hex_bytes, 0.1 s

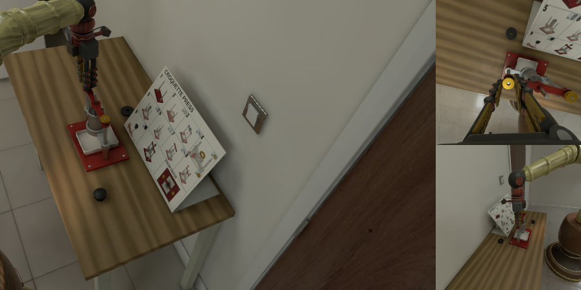R -254 927 987, 0 100 1, 73 0 -68, 28. Base. Camera 1944, 16 75 64, 98 -20 0

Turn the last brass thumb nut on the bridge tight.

80C7FD8017FD7FF93BDD6800800800
